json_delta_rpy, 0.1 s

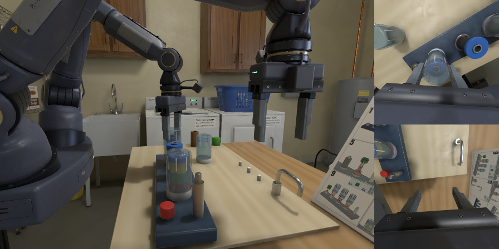R 570 -362 204, 0 0 -100, 100 -9 0, 72. L 435 -46 144, 1 0 -100, -67 -75 0, 57. Base. Camera 315 -646 280, 27 95 -17, 96 -27 0

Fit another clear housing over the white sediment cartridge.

{"left": {"position": {"x": 0.3, "y": -0.9, "z": -0.9}, "rotation": {"roll": -0.1, "pitch": 0.0, "yaw": -10.0}, "grip": 0.47}}
